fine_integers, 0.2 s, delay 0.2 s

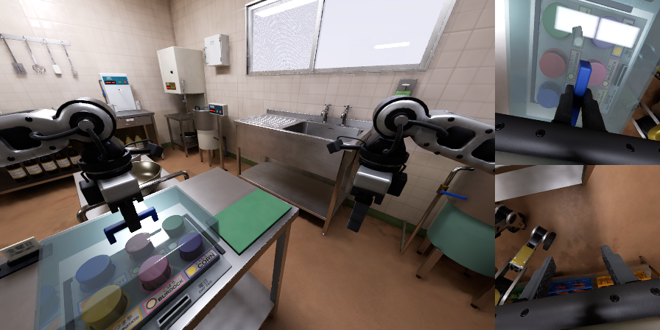R 389 -265 172, 0 0 -100, 71 -70 0, 69. L 400 215 170, 0 1 -100, -74 -68 0, 14. Base. Camera 132 -6 429, 89 -6 -45, -7 -100 0
38865,-26457,17188,28977,12132,39,6906,40010,21505,16982,-28717,12601,36,1355,0,0,0

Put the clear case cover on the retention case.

38851,-26460,17194,28968,12128,22,6906,39915,21520,12305,-28728,12588,52,137,-1,1,3
